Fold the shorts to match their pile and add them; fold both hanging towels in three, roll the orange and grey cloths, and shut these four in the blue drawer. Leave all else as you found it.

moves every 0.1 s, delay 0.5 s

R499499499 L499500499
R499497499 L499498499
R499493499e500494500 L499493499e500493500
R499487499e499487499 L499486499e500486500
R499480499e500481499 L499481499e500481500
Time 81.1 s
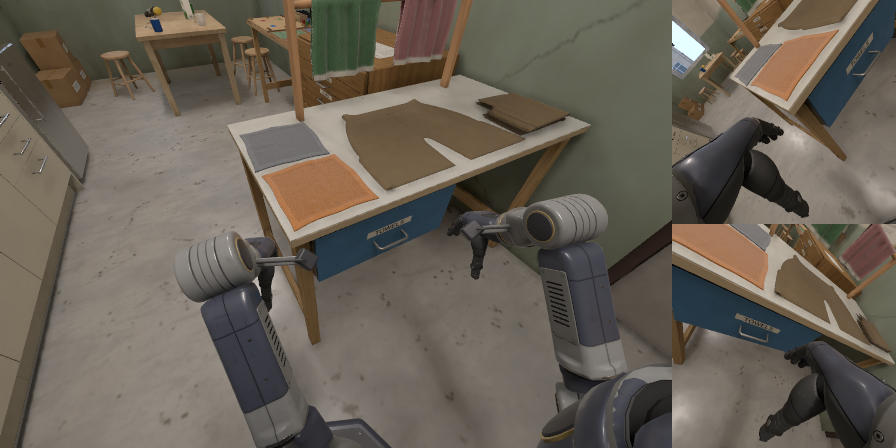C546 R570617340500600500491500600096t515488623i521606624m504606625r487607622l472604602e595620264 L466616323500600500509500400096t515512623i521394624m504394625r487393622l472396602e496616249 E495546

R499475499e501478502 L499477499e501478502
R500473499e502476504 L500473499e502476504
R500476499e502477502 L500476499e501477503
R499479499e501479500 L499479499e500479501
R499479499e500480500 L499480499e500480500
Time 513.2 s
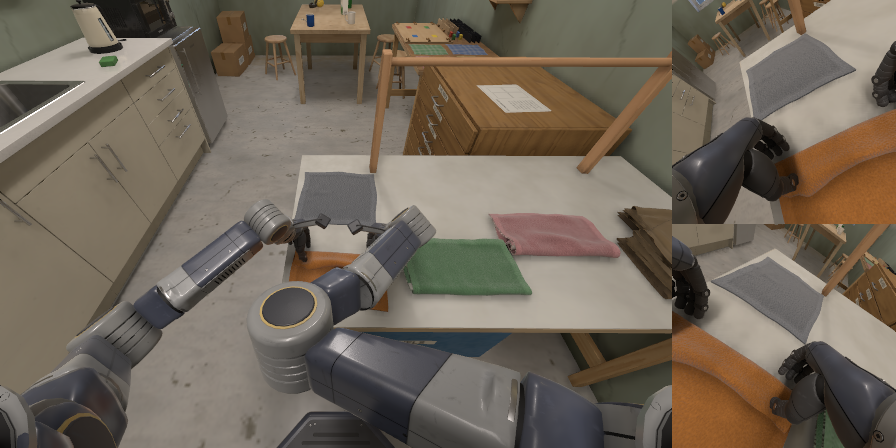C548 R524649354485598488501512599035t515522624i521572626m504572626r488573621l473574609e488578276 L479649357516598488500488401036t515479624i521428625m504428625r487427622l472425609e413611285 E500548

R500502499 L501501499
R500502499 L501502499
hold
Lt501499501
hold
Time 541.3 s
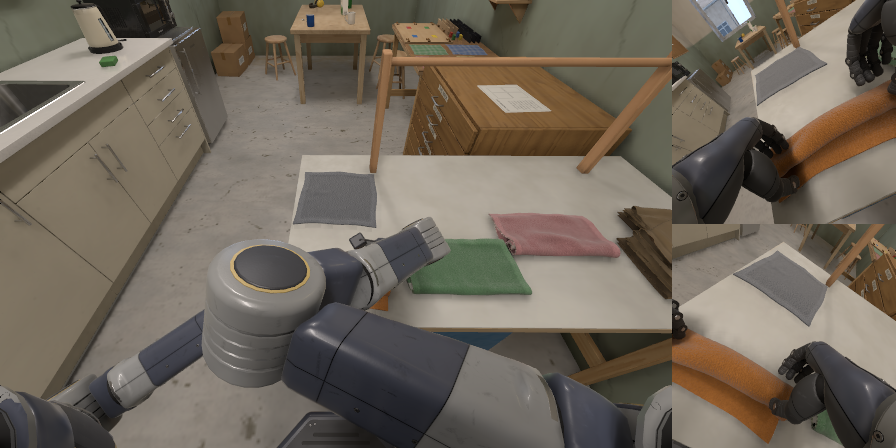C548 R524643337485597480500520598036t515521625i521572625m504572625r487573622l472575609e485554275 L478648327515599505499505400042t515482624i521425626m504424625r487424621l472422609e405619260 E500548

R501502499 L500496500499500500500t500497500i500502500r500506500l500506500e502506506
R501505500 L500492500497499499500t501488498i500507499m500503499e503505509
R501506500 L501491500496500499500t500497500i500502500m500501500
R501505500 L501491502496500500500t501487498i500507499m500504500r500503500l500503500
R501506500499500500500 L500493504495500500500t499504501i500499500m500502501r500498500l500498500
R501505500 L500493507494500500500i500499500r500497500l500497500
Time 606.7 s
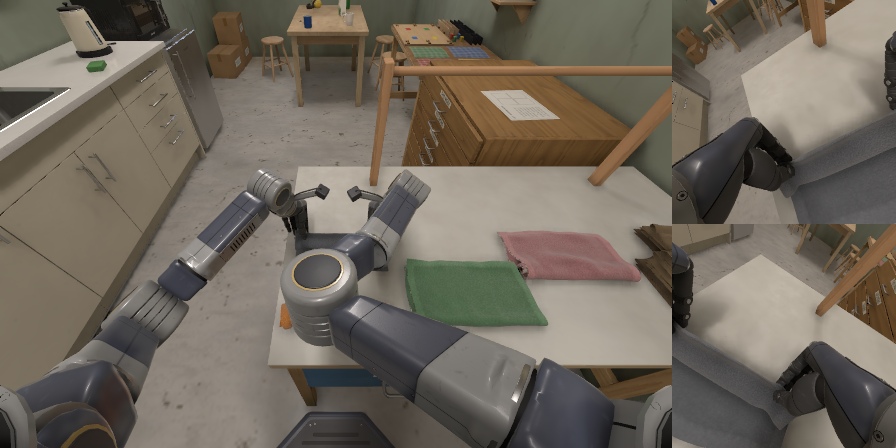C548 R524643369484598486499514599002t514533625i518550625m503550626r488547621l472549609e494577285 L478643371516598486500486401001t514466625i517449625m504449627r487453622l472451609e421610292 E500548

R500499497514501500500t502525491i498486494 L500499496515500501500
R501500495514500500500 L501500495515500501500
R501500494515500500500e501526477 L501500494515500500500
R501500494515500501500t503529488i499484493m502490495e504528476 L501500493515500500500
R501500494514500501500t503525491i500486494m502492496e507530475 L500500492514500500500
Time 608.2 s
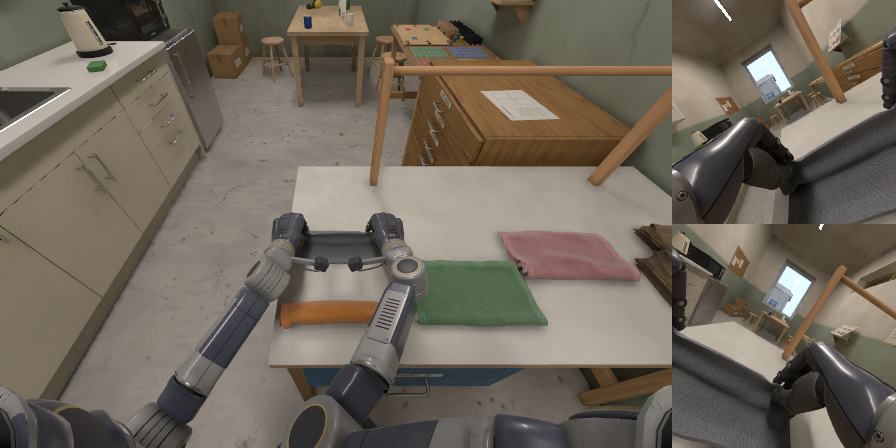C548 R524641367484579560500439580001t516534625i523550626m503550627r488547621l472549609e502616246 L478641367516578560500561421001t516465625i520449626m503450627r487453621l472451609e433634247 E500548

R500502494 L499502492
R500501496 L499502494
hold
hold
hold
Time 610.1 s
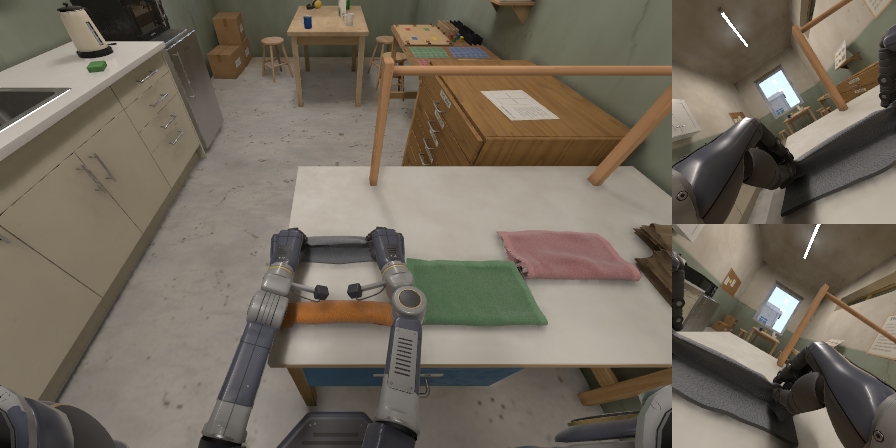C548 R524643362484570569500430571001t516534625i523550626m503550627r488547621l472549609e512624234 L478643361515570570500570429001t516465625i520449626m503450627r487453622l472451609e454635231 E500548

R500504492e490493498 L500504492499500500500
R500504492498500500500e490493499 L500504493498500500500
R500503493e489492500 L500503493498500500500
R500503495498500500500 L500502495
L500501497499500500500
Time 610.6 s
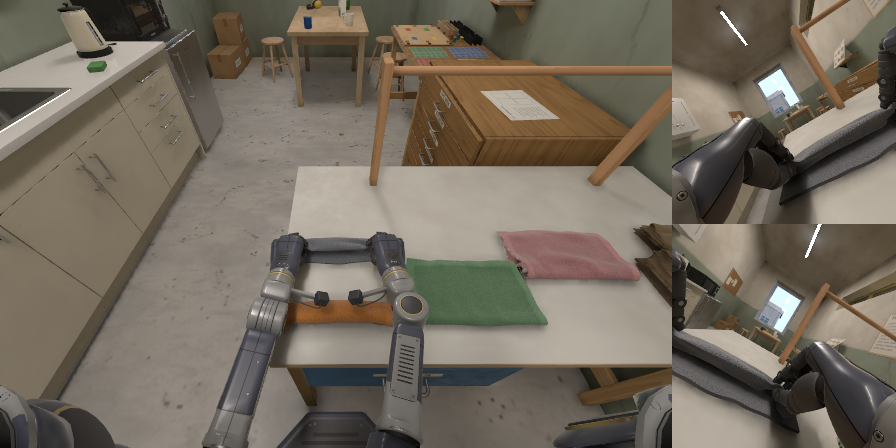C548 R524645358484571568500431572001t516534625i523550626m503550627r488547621l472549609e511623232 L478645357515571569500570428001t516465625i520449626m503450627r487453621l472451609e456634227 E500548

hold
R501500499t502526490m502490495
Rt503531487i496482492m502489494
R500499498498500500500t502529488i496484493m502491495r500501501l500501500 L500499499498500500500t501478492i499514495m502507496r500499500l500499500
R499499498491500500500t501514494i498497498m500502497r499510501l497509502 L500499499491500500500t500490496i501499500m501496498r500490501l497491501
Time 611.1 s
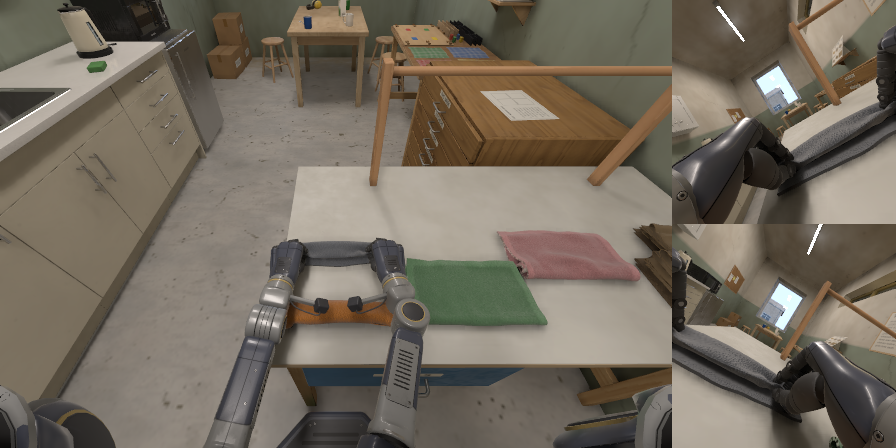C548 R524647355484573566499433574001t516534625i523550626m503550627r488547621l472549609e507620232 L478647354515573567500567426001t516465625i520449626m503450627r487453622l472451609e456633225 E500548

R499499499486500500500t499494499i499517502m500515500r499519501l499522501 L500499500486500500500t499508499i501483501m501482499r499481501l498478501
R500499500484500500500t499484499i499526501m500523499r499527500l500524500 L500499501484499500500t499517500i501477500m500479500r500474501l500476500
R501499501483500500500t500481500i498522499m501521499r501521500 L500498501483500500500t499520500i500479499m501483499r501481500
R501498501483500500500i498517497m501518498r501512499l501508499 L500497501484500500500t500513500i500487498m500489499r501488499l501491499
R501498501484500500500i499505498m500506499l501505499 L501498501484500500500i500496499l501495499
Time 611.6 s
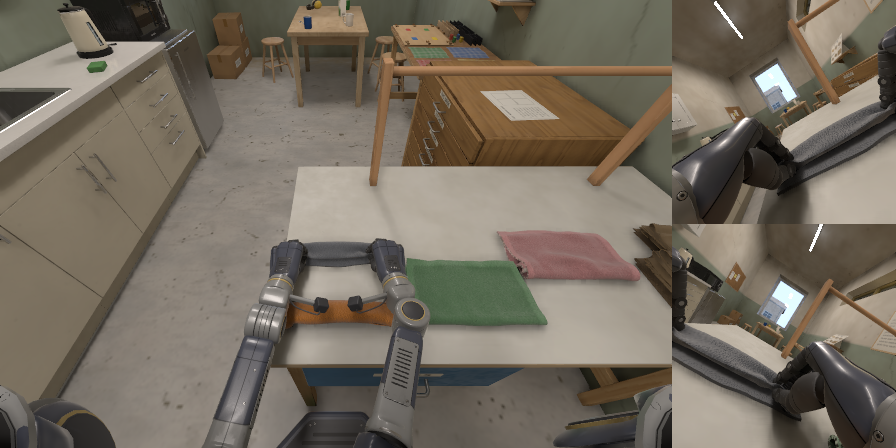C548 R523647355484577562499437578001t516534625i524550626m504552627r487549622l472551610e502616234 L478647354516577562500563422001t516464625i520447626m504448627r487451622l472449609e454634226 E500548

R501498501485500500500t500499500i500501500m500501500 L501498500485500500500t500503500e469497539
R500498500486500499500i500498501m500497501 L501498500486500500500t500501500i500501500l501498500
R500499499488500499500e494473525 L499499499487500500500
R501500498489500500500t500501500i500499500 L501499498488500500500t500499500
R501500498489500500500m499499500 L501499498490500500500
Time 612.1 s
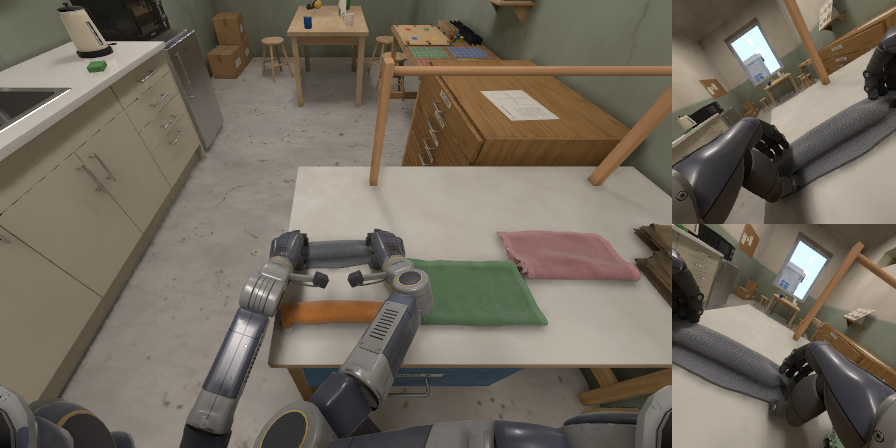C548 R524647354484593533500466594046t515517624i521577625m504578625r488576622l472576609e489599252 L478647354516593534501534406043t515482624i521424625m504425625r488424622l472423609e442636242 E500548

R501499497491500500500m499499500 L501498498491500500500
R501499496493500500500 L500498496493500500500
R501500495495500500500 L500499495495500500500
R500500495497500500500 L501500495497500500500
R501500495498500500500m500498499 L501499496m500501500
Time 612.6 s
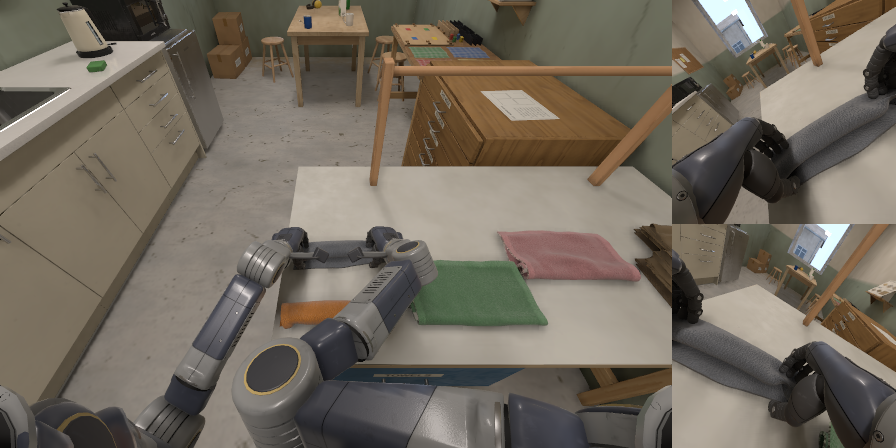C548 R524647354484598514500486599043t515518624i521576625m504576626r488576621l472578609e485585264 L478647353516598514501514401043t515482624i521424625m504424625r488424622l472422609e432632258 E500548

R501500495 L501499496
L500500496
R500499498m501500500 L500499497
R500499498
L501499499
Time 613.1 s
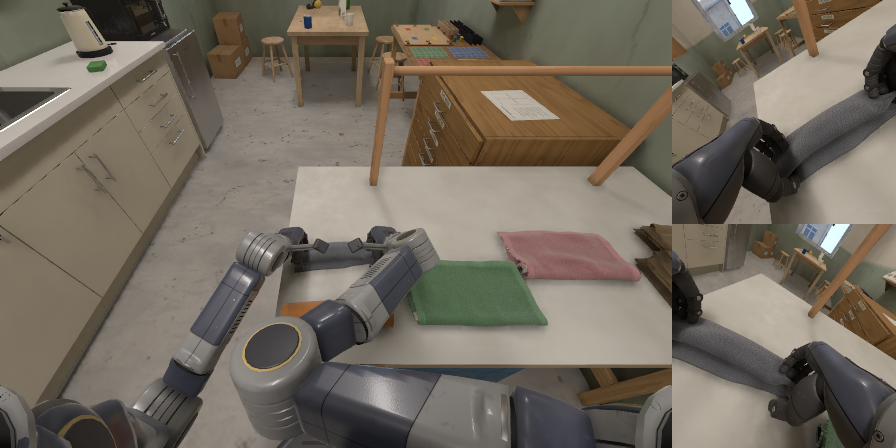C548 R524647351484599506500494600042t515518624i521575625m503575625r488576621l472578609e485582267 L478647351516599506501506400043t515482624i521424625m504424625r488424622l472422609e430631262 E500548

hold
hold
hold
Ri500499500m500501501
hold
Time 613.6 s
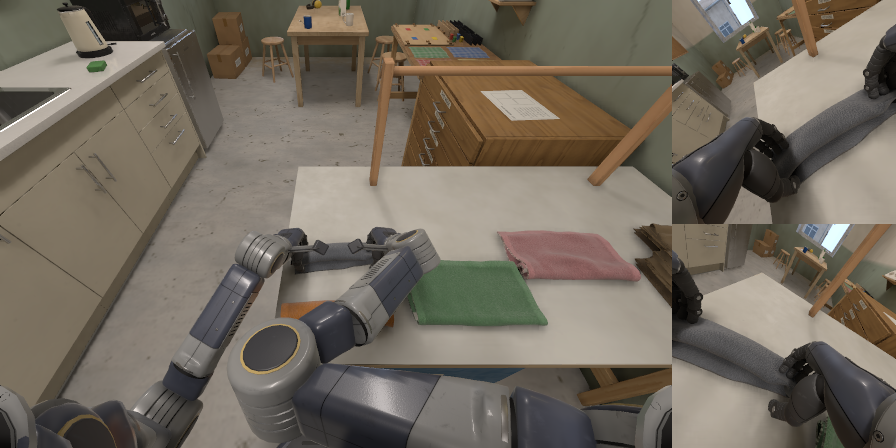C548 R524647350484599506500494600042t515518624i521575625m504575625r488576621l472578609e485582266 L478647350516599506501506400042t515482624i521424625m504425625r488424622l472422609e431631261 E500548

L501499499499500500500
hold
Rm499500500 L501500499
L501500499
hold
R501498499499500500500t500501500m500499500r500495500l500495500 L501498499t500499500r500505500l500505500
R501495500498499500500t500510499i500495499m500497499r500493500l500494500 L501495498499501501500t500488498i499505499m500503499
R502492502496499500500t500501500i500499500m500499500r500497500l500497500 L502492498497501501500t500499500i500501500m501500500r500503500l500503500
R502491503495500499500t500511498i500494499m500496499r500496500l500497500 L502491500496500500500t501487498i500507499m500504499r500503500l500503500
R502492505494500499500t500498501i500500501m500499501r500502500l500502500e502485514 L501492503494500500500t500503501i500500501m500500501r500499500l500499500
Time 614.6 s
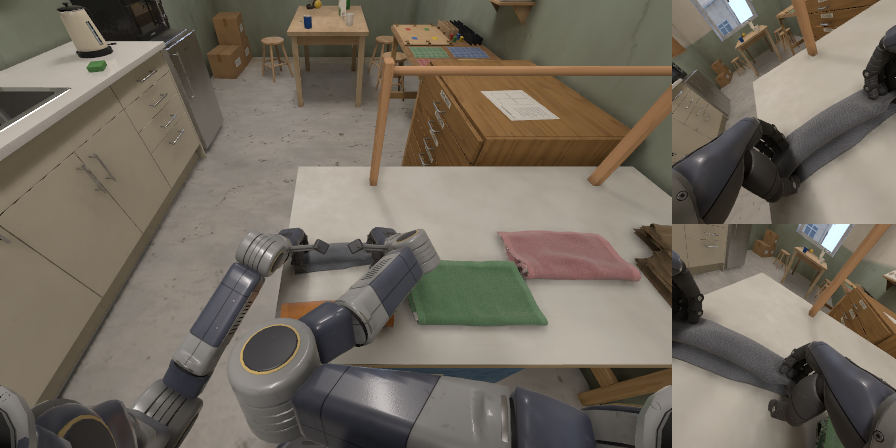C548 R524647350484599506500494600042t515518624i521575625m504575626r488576621l472578609e485582266 L478647350516599505501505400042t515482624i521424625m504425625r488424622l472422609e431631261 E500548

R500493509494500500500t500506500i500498500m500498500r500498500l500497500e505484519 L500493507493500500500t500495499i500503500m500501500r500502500l500502500
R501494512493500501500t500495501i500502500m500501500r500503500l500502500e507486521 L500494511493500500500t499506501i500498501m500500501r500498500l500498500
R501496513493500500500i500501500 L500496513493500500500
R501498513493500500500 L501497513493500500500
R500499512494500500500 L501499512494500500500
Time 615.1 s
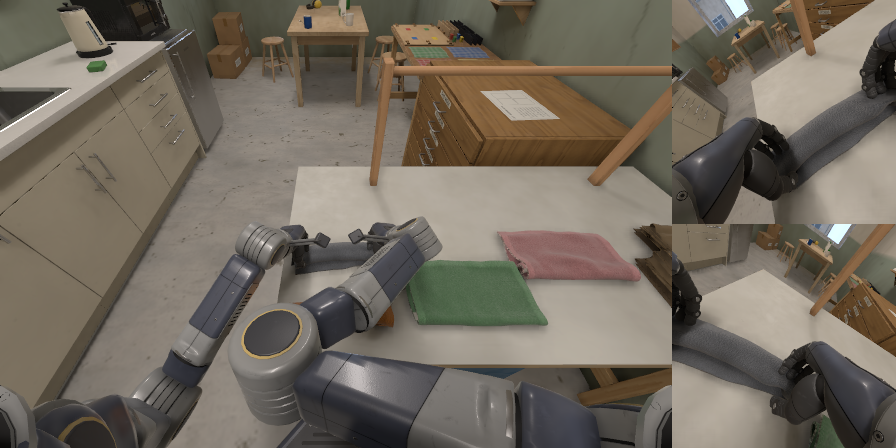C548 R524643352485599498499502600030t515526623i521570625m504572625r488570621l472572609e485577271 L479643350515599499500499400029t516473623i521430625m504427625r488429622l472427609e429629268 E500548

R501500511495500500500 L501500511495500500500
R501502510496500500500 L500502510496500500500
R500503510496500500500 L500503510496500500500
R500503508497500500500 L501503509496500500500
R501503506498500500500 L501502506
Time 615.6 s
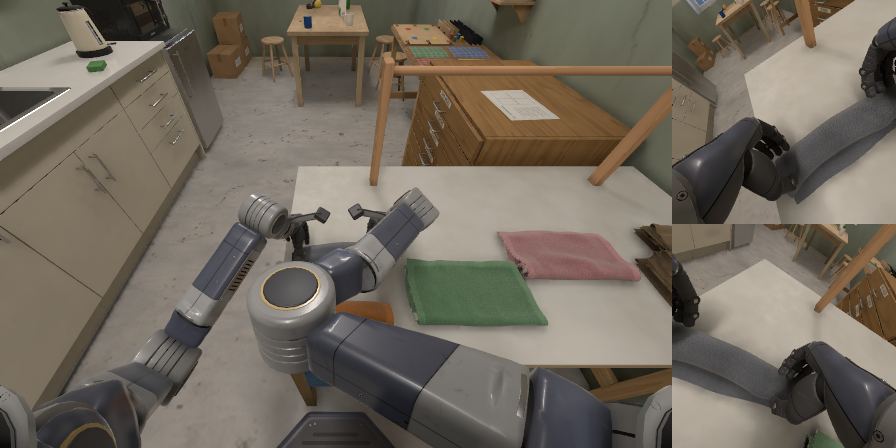C548 R524642358484598485499515599036t515521624i521572625m504573625r488573622l472574609e489572280 L479642356515598486500486401035t515478624i521428626m504427626r488427622l472426609e428622280 E500548

L500501502499500500500
hold
R500499499500500500500
hold
hold
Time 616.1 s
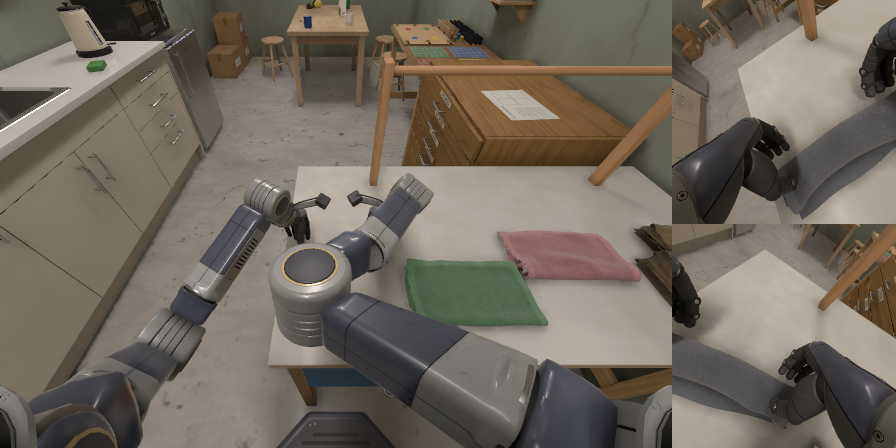C548 R524644363485596478499522597036t515521624i521572625m504573625r488573622l472574609e493572286 L479643361515596478500478402036t515478624i521428626m504427626r488427622l472426609e429618286 E500548

hold
R501501499 L501501499
R501503499 L501503499
R501505500 L501505498
R501506500 L501506498
